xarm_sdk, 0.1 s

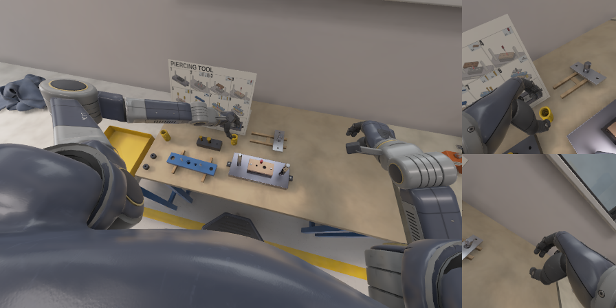R 471 -308 254, 34 -2 -94, 94 -5 34, 30, tips 15 24 125, 24 69 125, 7 70 125, -10 40 66, -22 39 59. L 516 108 109, -5 -34 -94, -99 17 0, 55, tips 15 -12 124, 23 -82 126, 6 -82 125, -10 -40 66, -22 -39 60. Base. Head 14 62. Camera 96 15 692, 45 12 -88, 24 -97 0
right.set_servo_cartesian([471.4, -307.9, 253.7, 160.2, 0.1, 86.7])
right.set_gripper_position(266)
right.move_thumb(15.1, 24.2, 124.6)
right.move_index(23.7, 68.9, 125.1)
right.move_middle(6.6, 69.6, 125.4)
right.move_ring(-9.9, 40.3, 65.7)
right.move_little(-21.6, 38.9, 59.1)
left.set_servo_cartesian([516.1, 108.0, 108.8, -179.8, -19.9, -99.7])
left.set_gripper_position(486)
left.move_thumb(14.6, -11.7, 124.2)
left.move_index(23.3, -81.6, 125.6)
left.move_middle(6.4, -81.8, 125.0)
left.move_ring(-10.0, -40.1, 66.1)
left.move_little(-21.6, -39.3, 59.7)
base.move(0.0, 0.0, 0.0)
head.move(14.2, 62.0)

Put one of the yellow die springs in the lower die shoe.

right.set_servo_cartesian([471.6, -307.8, 253.6, 160.2, 0.0, 86.7])
right.set_gripper_position(270)
right.move_thumb(14.4, 23.7, 124.6)
right.move_middle(6.5, 70.0, 125.4)
right.move_ring(-10.0, 39.9, 65.1)
right.move_little(-21.1, 39.2, 59.2)
left.set_servo_cartesian([516.3, 107.7, 104.0, -179.8, -19.9, -99.7])
left.set_gripper_position(484)
left.move_thumb(14.6, -12.8, 124.2)
left.move_index(23.3, -80.6, 125.6)
left.move_middle(5.9, -81.6, 124.9)
left.move_ring(-10.0, -40.0, 66.1)
left.move_little(-21.6, -39.4, 59.5)
base.move(-0.1, 0.0, 0.0)
head.move(14.2, 61.9)
